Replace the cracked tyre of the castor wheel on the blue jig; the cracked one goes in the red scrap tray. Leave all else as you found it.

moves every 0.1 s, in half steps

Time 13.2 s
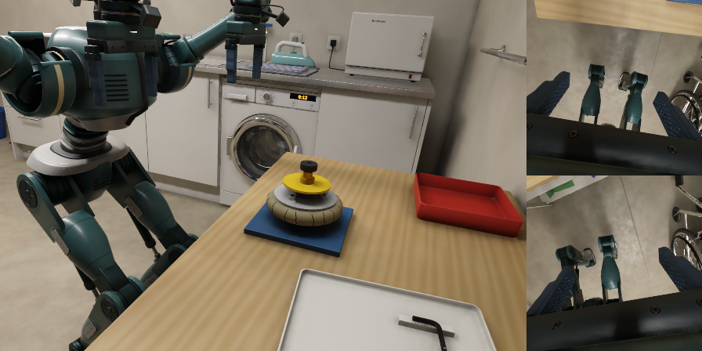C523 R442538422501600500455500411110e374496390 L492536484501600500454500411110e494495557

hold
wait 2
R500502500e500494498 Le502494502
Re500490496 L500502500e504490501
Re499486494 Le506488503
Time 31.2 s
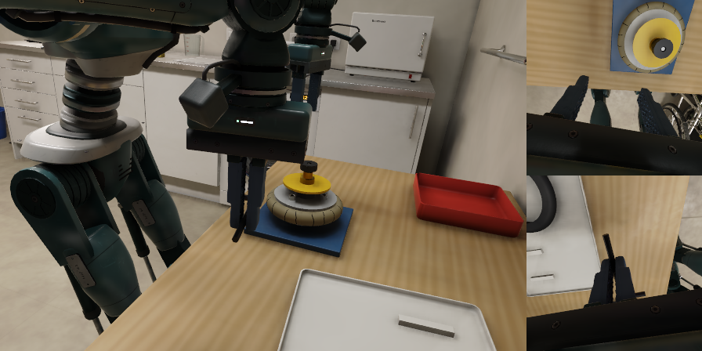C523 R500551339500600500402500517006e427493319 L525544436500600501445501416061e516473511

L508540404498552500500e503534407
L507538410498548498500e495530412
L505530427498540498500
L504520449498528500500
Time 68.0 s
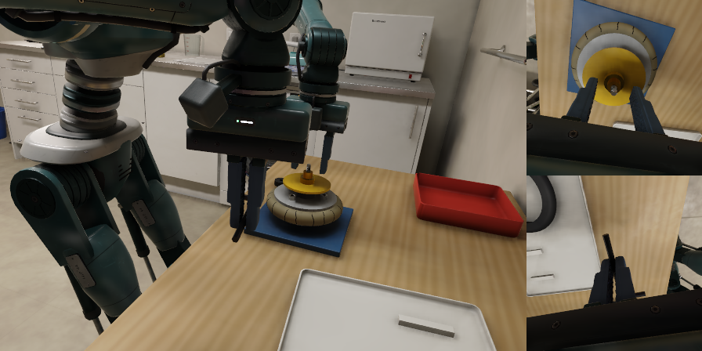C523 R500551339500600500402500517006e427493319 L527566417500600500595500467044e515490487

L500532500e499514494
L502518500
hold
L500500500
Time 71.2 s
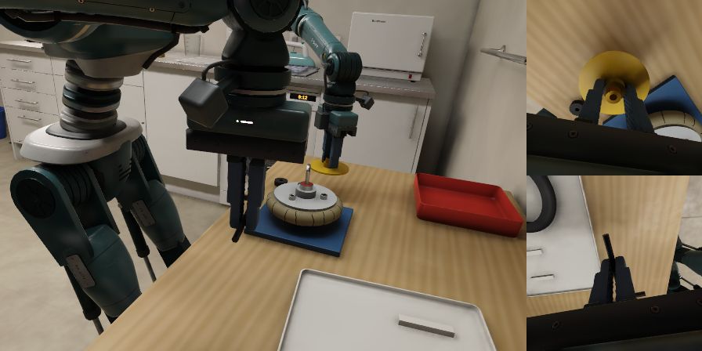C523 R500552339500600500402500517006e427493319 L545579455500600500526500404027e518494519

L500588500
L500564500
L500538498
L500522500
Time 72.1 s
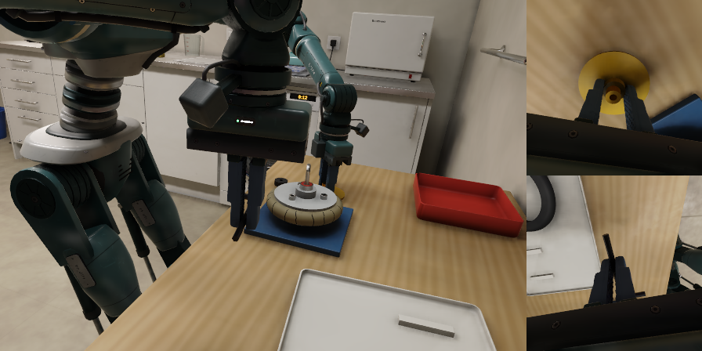C523 R500551341501600501402500517006e428494319 L545593455500600500526500403031e517504516

R520496580524500495500 L500476500
R523494602532500494500 L500448500
R524492614533500494500 L500416500
R526492616533500494500 L498394500500500500489
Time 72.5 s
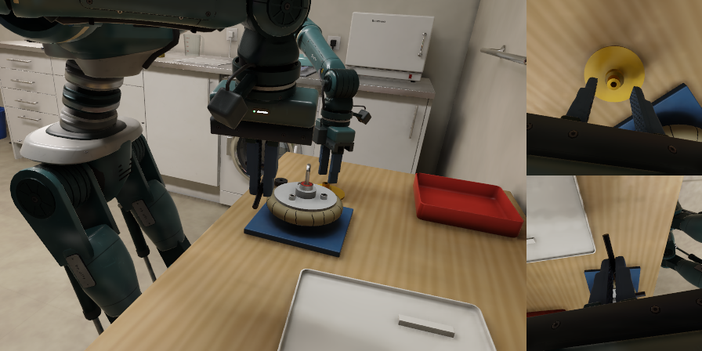C523 R505550362504597522402500517006e434495319 L545582455500600500526500404044e518498519

R527490620535500494500 L490382499496502500500
R527490618535500494500e539508509 L481382496490508501500
R527490618535500494500 L469384494478518503500
R527488618535500494500 L459384491468528504500e478460569
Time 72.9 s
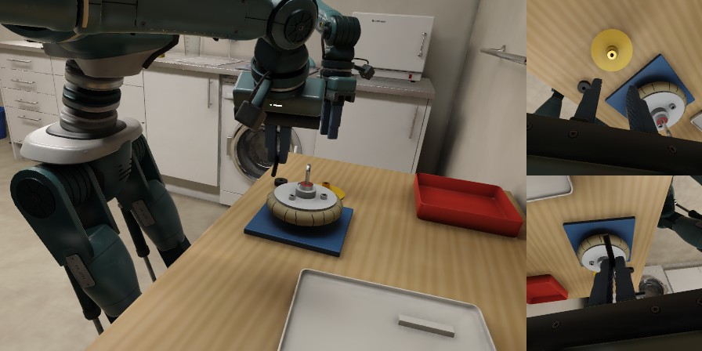C523 R511548388508588547401500517006e443497322 L540556454499600491520491402033e516486528

R527488618535500494500 L450386490462532503500e474470570
R527488618535502494500 L446388489460532501500e470480570
R526490616535502494500 L446390489460530499500
R528488615535500492500 L448400488461528497500
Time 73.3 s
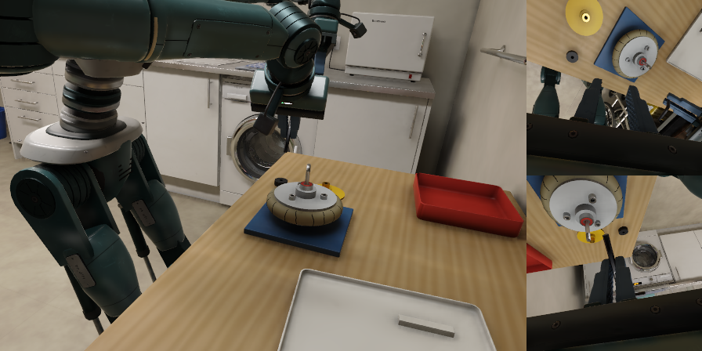C523 R516546411511575566402499517006e454503326 L531534452495594467499467406033e509481543

R528486611535500492500 L461446481471520498500
R525488606532500494500 L475492475484510498500
R521492584526500495500 L488510481
R515494559520500496500 L497506492498502500500
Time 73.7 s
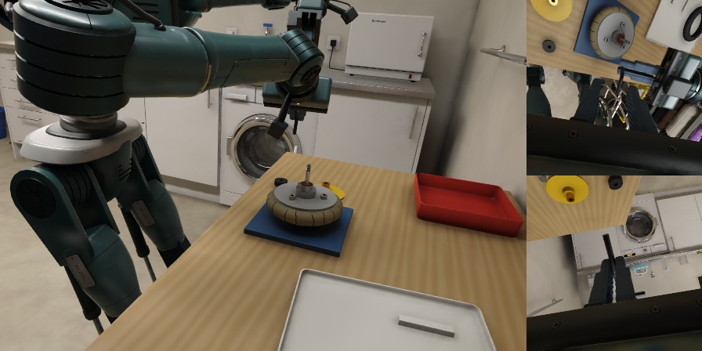C523 R522543436514554583401499517006e464512334 L523525448492587451487451414033e508482547

R508496529
hold
hold
hold
hold
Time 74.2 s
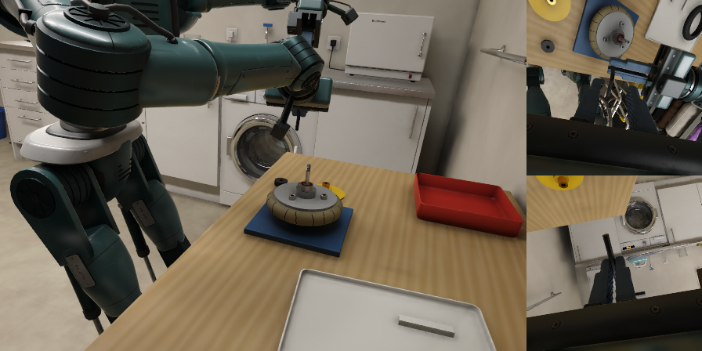C523 R522542440514550585401500517006e465514336 L523525448492587451486450414033e508483547

L499518494500500500493
L496536486
L496544480
L495542478
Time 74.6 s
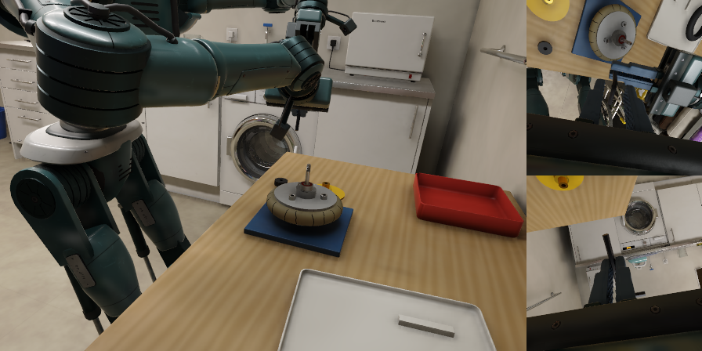C523 R522542440514550585401500517006e465514336 L522531445491587451486450414026e509485545

L495540478e510510483
L498536480e508504485
L499520488e505506491
hold
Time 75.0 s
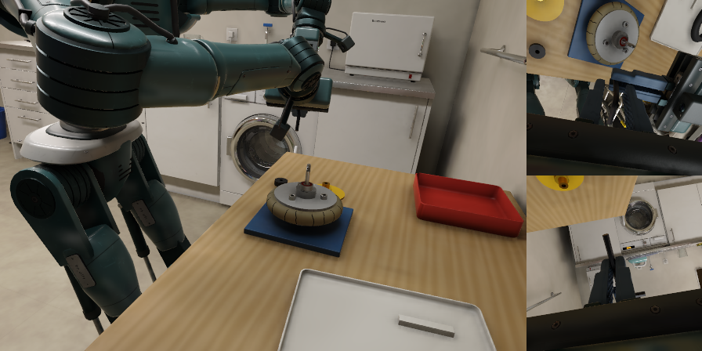C523 R523542440514550585401500517006e465514336 L522539441491587451486450414026e511487541

hold
hold
L500500500500500502474
hold
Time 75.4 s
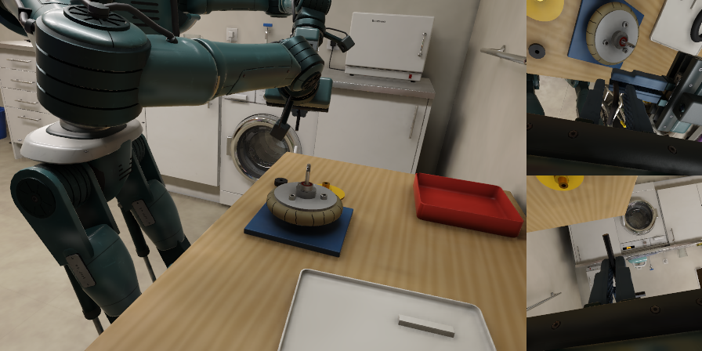C523 R522542440514550585401500517006e465514336 L522539441491587451487450414024e511487541

hold
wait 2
L500500500
hold
hold
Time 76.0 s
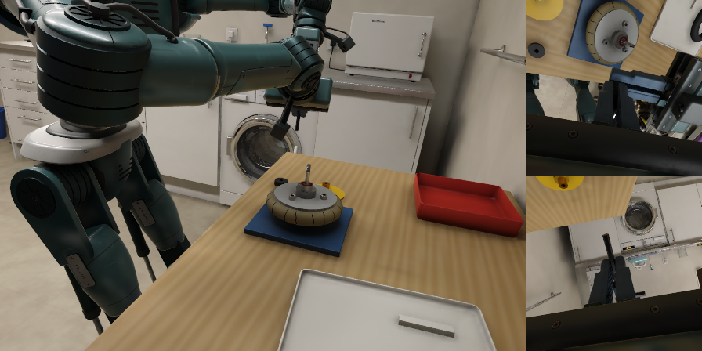C523 R522542440514550585401500517006e465514336 L522538441491587451487450414005e511487541

R500500500500502500516
hold
hold
hold
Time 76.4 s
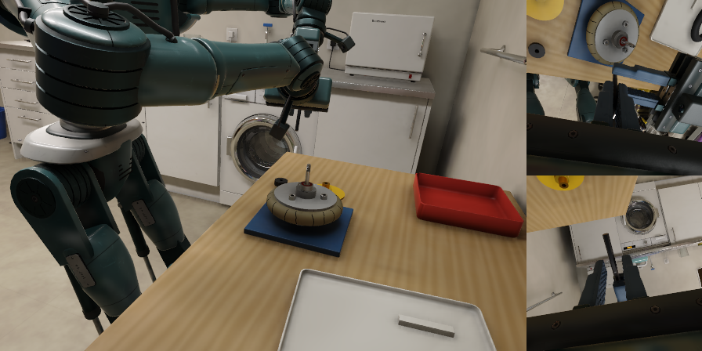C523 R523542440515550585402500518022e465513336 L522539441491587451487450414005e511487541

hold
hold
R499494488
R494482468
R485478441496498497527
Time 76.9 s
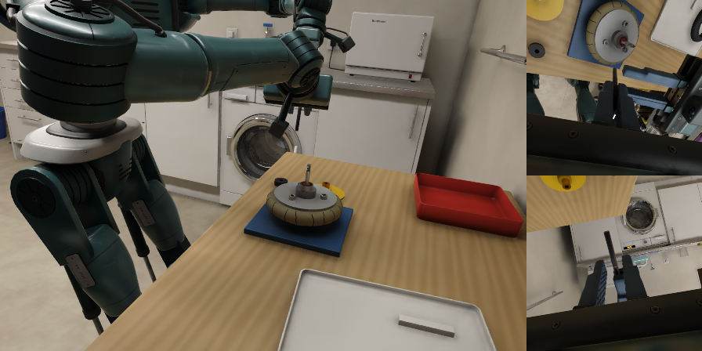C523 R521540435515551585402500517022e463513334 L522539441491587451487450414005e511487541

R471484413485494494500
R457496395473490491500e434454454
R448510390465486490500
R446518388460482489500
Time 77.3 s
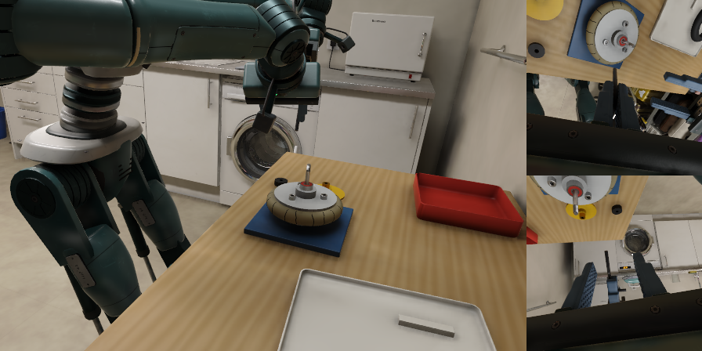C523 R512540412513567573401510508049e449504325 L522539441491587451487450414005e511488541

R445522384458480489500
R443522384457478491500
R443520384457478493500
R443520384459478493500
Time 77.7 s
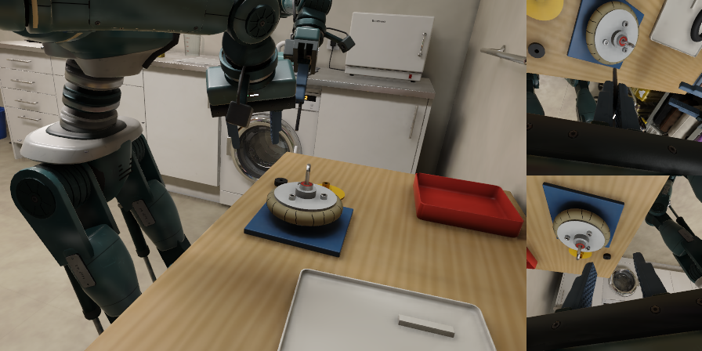C523 R501544390509584554402517491049e433498319 L522538441491587451487450414005e511488541

R443520382459476495500
R443518382459474497500
R443518382460474499500
R443518382460474501500
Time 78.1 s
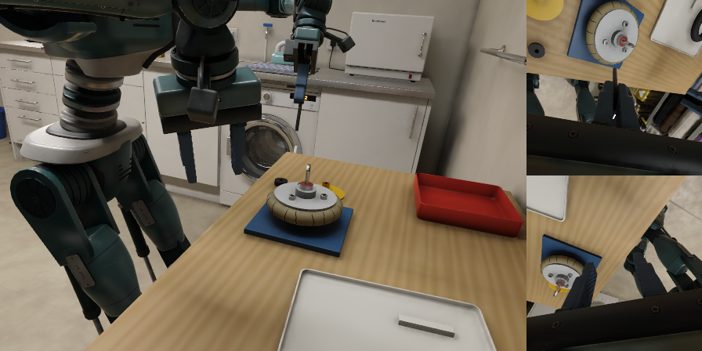C523 R489548364505596528406514469049e417493318 L522538441491587451487450414005e511488541

R445516384460474503500
R451514397464478504500
R462510422474484503500
R478506452484488502500
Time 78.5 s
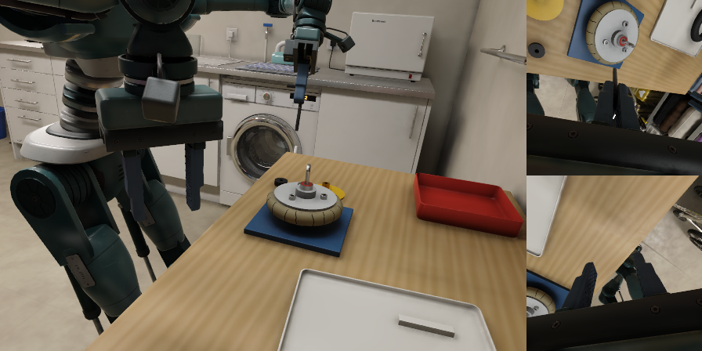C523 R478551343501600504412503452049e406490320 L522538441491587451487450414005e511488541

R491502479
R499502494496500500500
hold
hold
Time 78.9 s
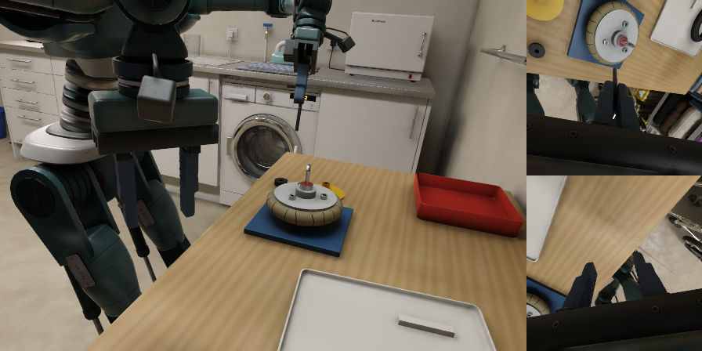C523 R477552340500600500413500450049e405489320 L522538441491587451487450414005e511488541

L502506486513514488500
L506510469528534478500
L512516450543554472500
R500500500 L515522442553568469500
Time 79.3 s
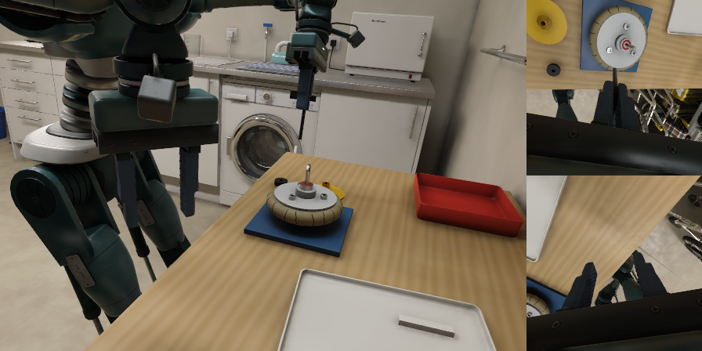C523 R477552340500600500413500450049e405489320 L524541433494597476454476415005e516483525

L511534446549564476500
L507548461536548485500
L506556481519526494500e498516434
L503554496e499516478
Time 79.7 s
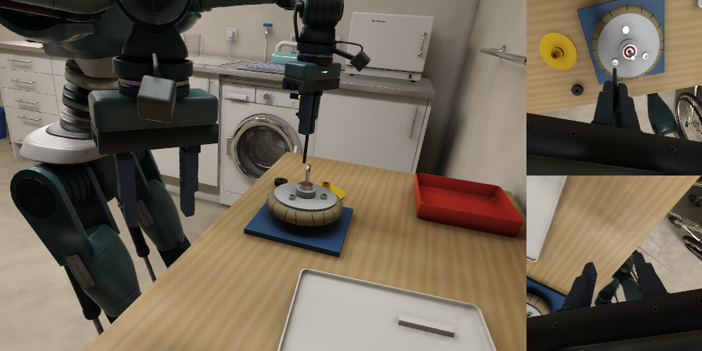C523 R477552340500600500413500450049e405489320 L525552426500600501429500430005e517483500

L500534500e501514494
hold
hold
L500500500
L500502500500496500500
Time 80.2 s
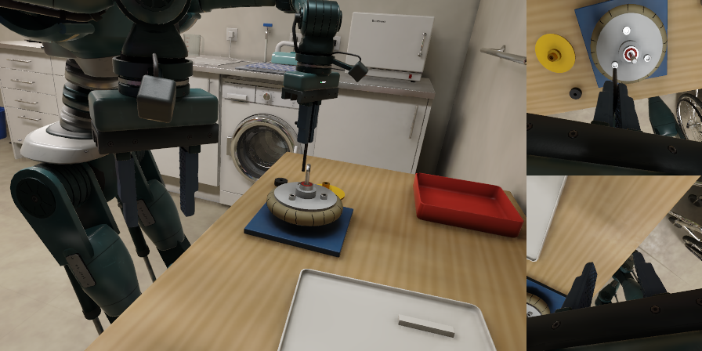C523 R477552340500600500413500450049e405489320 L525555426500600500429500430005e518484499

L498512500500476500500
L496522499500454500500
L496526499500444500500
L500524498500448500500
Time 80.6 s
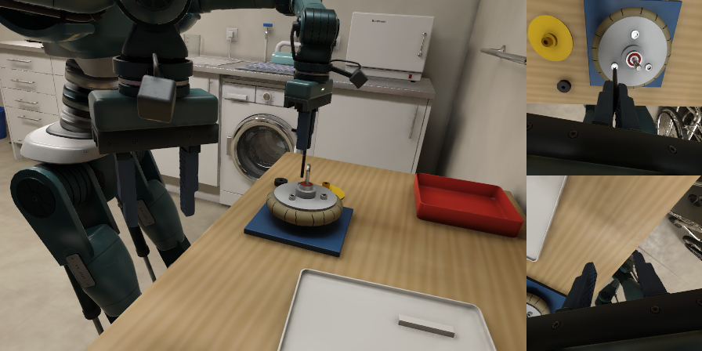C523 R477552340500600500413500450049e405489320 L525559426500600500452500412005e518486498

L500514500500468500500
hold
L500500500500498500500
hold
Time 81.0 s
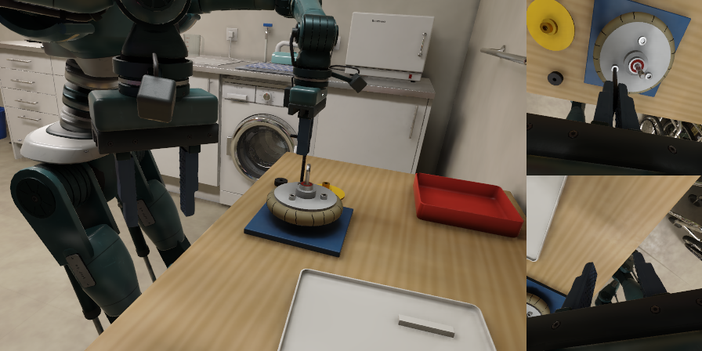C523 R477552340500600500413500450049e405489320 L525560426500600500466500406005e518487498

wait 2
L498502498
L498504498
L500508500
L500512500
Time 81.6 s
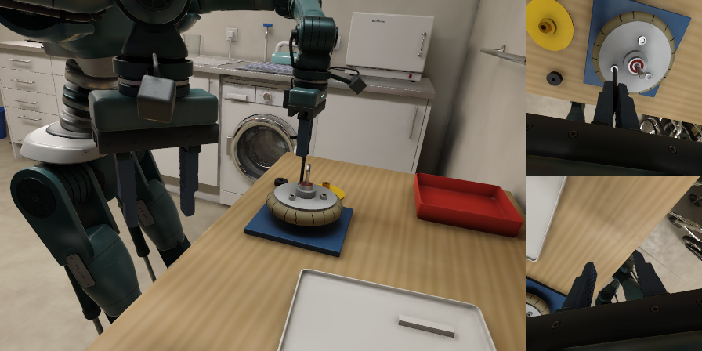C523 R477552340500600500413500450049e405489320 L525561426500600500466500406005e518487498

hold
L500504500
hold
hold
L500502500
L500504500
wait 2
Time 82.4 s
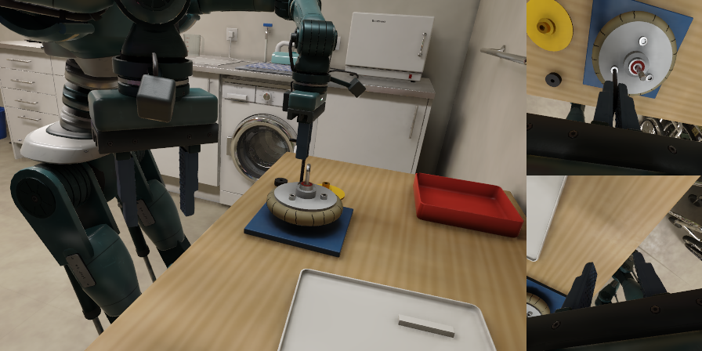C523 R477551340500600500413500450049e405489320 L525563426500600500466500406005e518488498

L500502500500486500500
L500498500500472500500
L500498498500464500500
L500498498500460500500
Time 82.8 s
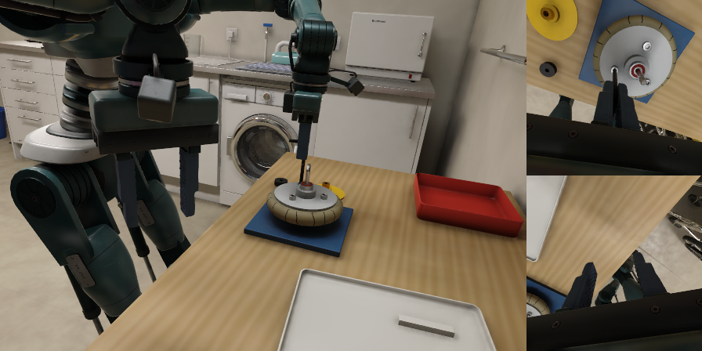C523 R477552340500600500413500450049e405489320 L525563426500600500486500401005e518488498

L502498498500450500500
L502498498500438500500
L502498498500416500500e499492494
Re500504498 L501498496500396500500
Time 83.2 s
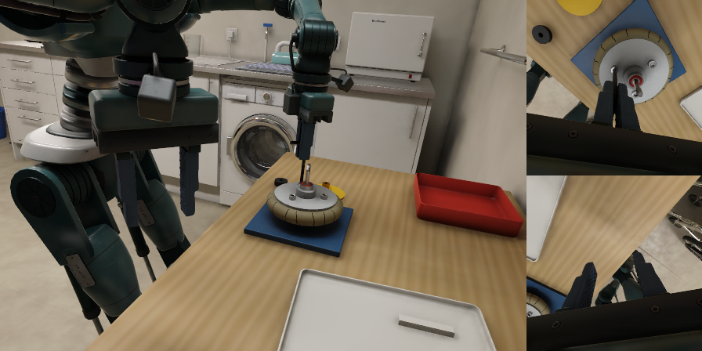C523 R477551340500600500413500450049e405489320 L525562425500600500540500408005e517487497

L501498496500386500500
L502498498500384500500e498486496
L504498498500384500500
L504498498500384502500
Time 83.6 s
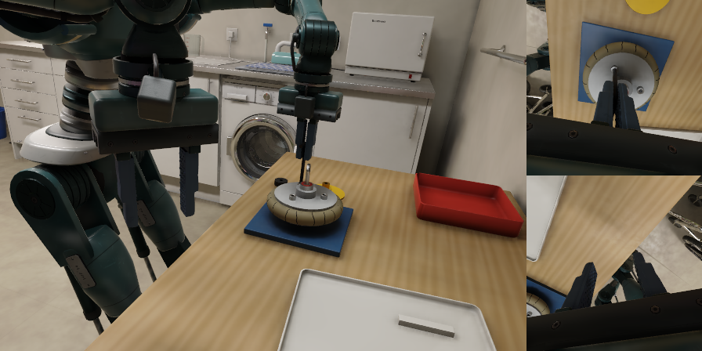C523 R477552340500600500413500450049e405490320 L525562425500600500596500472005e517485496

L504498500500384502500
L504498501500384500500
L504498501502384500500
L504498501502386500500
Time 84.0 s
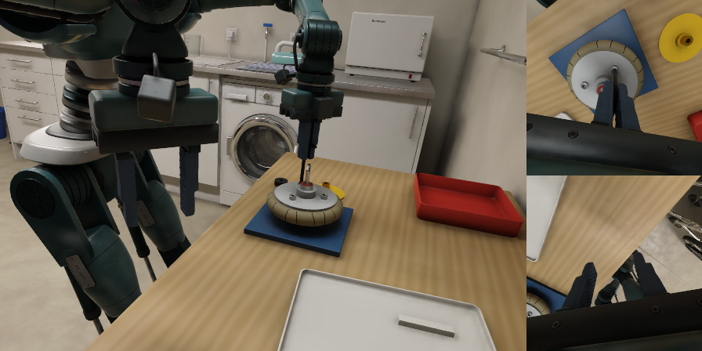C523 R477551340500600500413500450049e405490320 L526562425500600500583500556005e517483495

L502500502502386500500
L502500504500384500500e498482496
L502498504500384500500
L500498504500384502500
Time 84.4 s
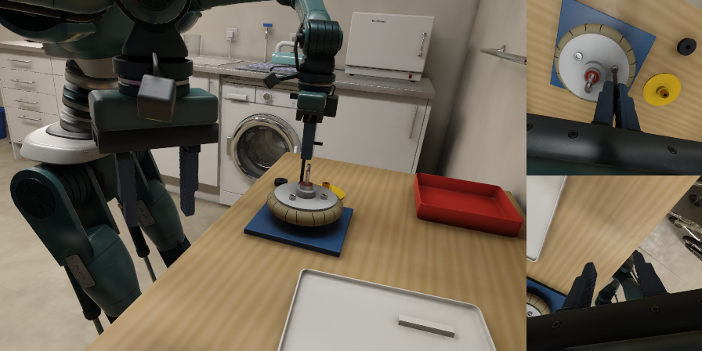C523 R477552340500600500413500450049e405490320 L527562425500600500511500599005e516480494

L499498504500386502500
L499498504500384500500
L498500502502384500500
L498498502502388502500
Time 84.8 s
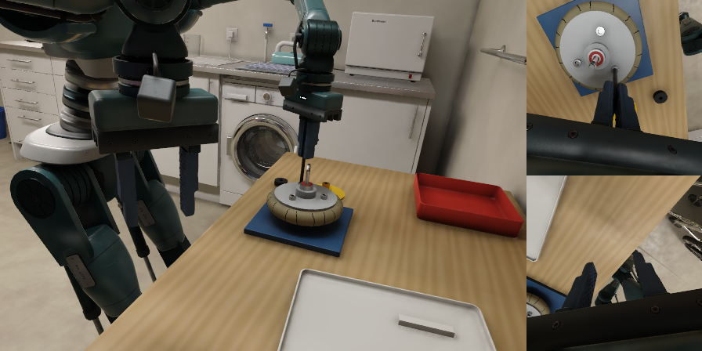C523 R477551340500600500413500450049e405490320 L526562426500600500431500572005e516477494

L498498502500406502500
L498498502500430500500
L498492500500466500500
L500486500500498500500
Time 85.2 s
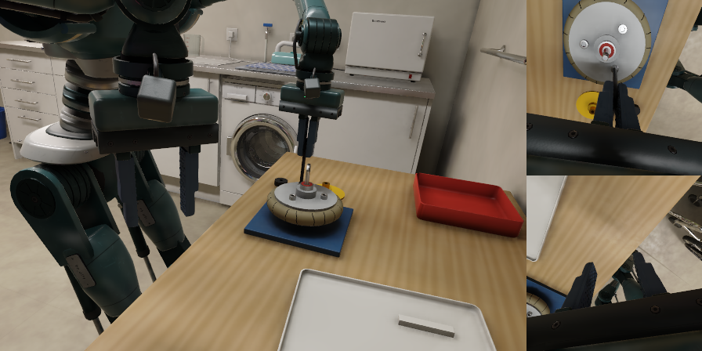C523 R477552340500600500413500450049e405490320 L526561426500600500408500539005e515475493

L500488500500526500500
L502496500500550500500
L502500498500578500500
L502500498500602500500
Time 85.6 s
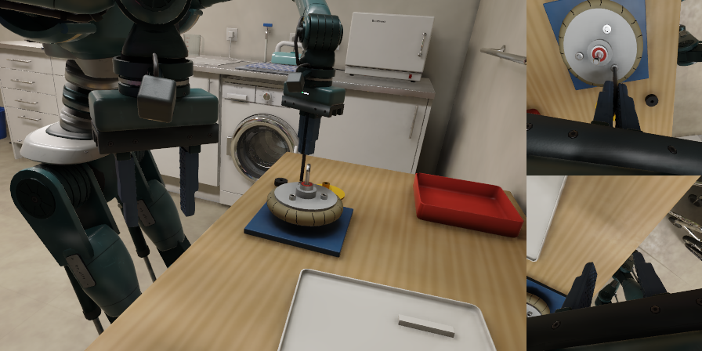C523 R477552340500600500413500450049e405490320 L526560426500600500435500576005e515476494

L501498496500612498500e502510502
L503500496498614498500
L501500496498616500500
L500500496500614500500
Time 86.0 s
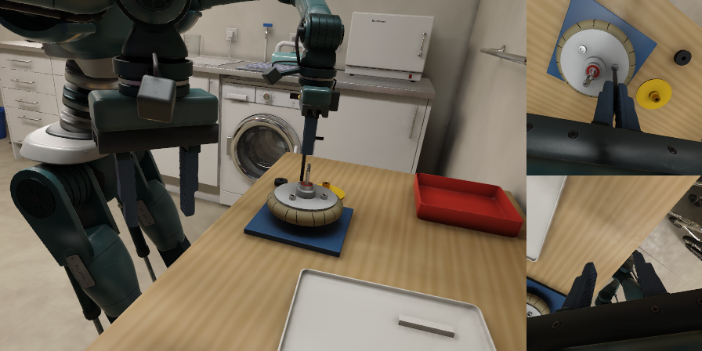C523 R477552340500600500413500450049e405490320 L527560425500600500516500599005e516479495

L498500496500616498500
L498500496498616498500
L498500498500614500500
L498500498500614500500e500504502
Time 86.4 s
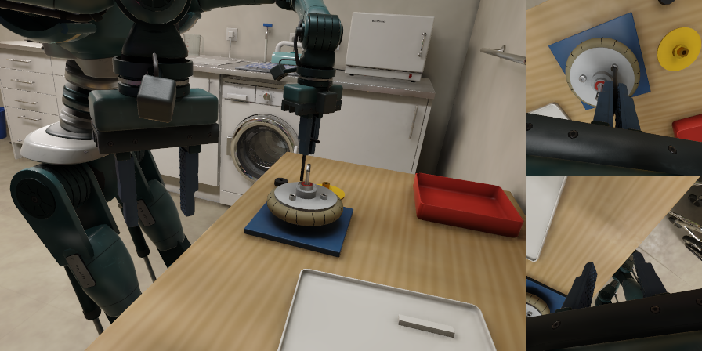C523 R477552340500600500413500450049e405490320 L526560425500600500586500551005e517482495

L496500499500616500500
L494500499500616500500
L496500500498614500500
L496500500498614500500
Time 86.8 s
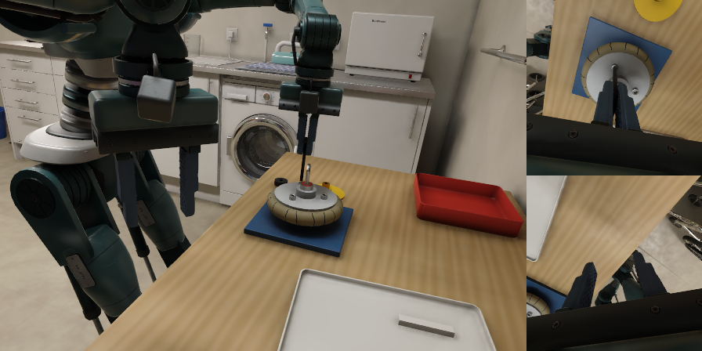C523 R477552340500600500413500450049e405490320 L525560425500600500595500468005e517484496

L496500502500614500500
L496500502500616498500
L498500502498616498500
L499500504498616500500e501498506
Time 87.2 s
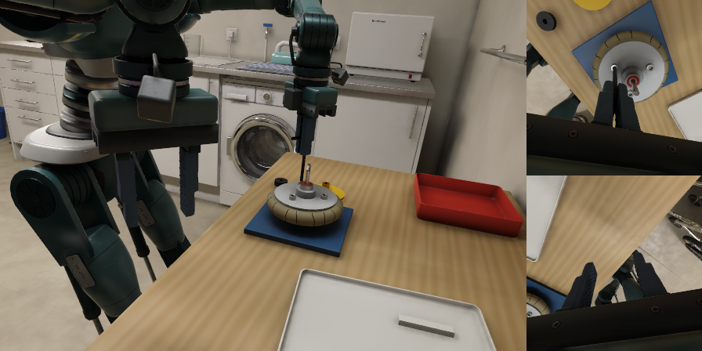C523 R477552340500600500413500450049e405490320 L525560425500600500536500407005e517486497

L500498504500614500500
L500498504500614500500
L500500504500614500500
L502500504500612498500
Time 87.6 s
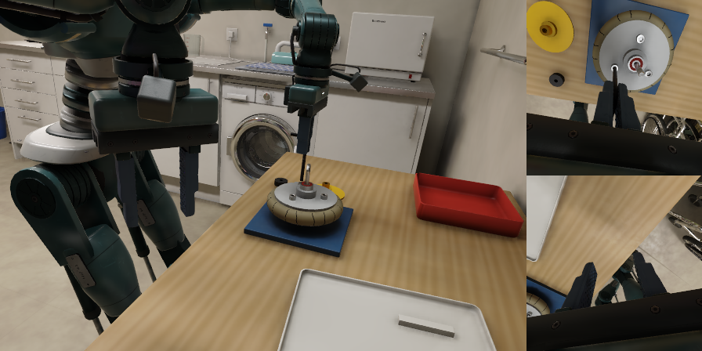C523 R477552340500600500413500450049e405489320 L525560426500600500462500408005e518487498

L502500502500594498500
L500500502500570500500
L500500502500542500500
L500500500500518500500
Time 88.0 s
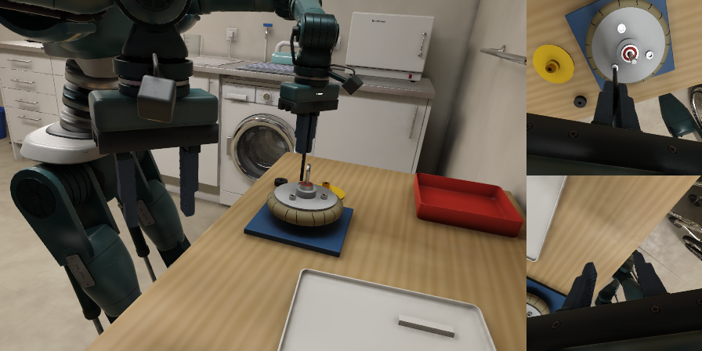C523 R477552340500600500413500450049e405489320 L525560426500600500419500442005e518488499

hold
L500500500
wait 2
L502502500
L502506500
L500510500
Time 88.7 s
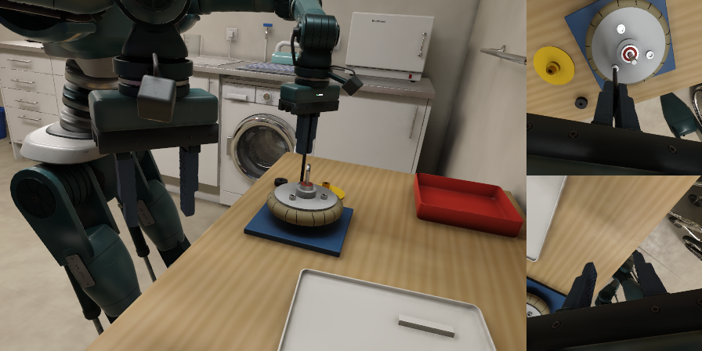C523 R477552340500600500413500450049e405489320 L525560426500600500418500443005e518489499

L500512500
hold
hold
hold
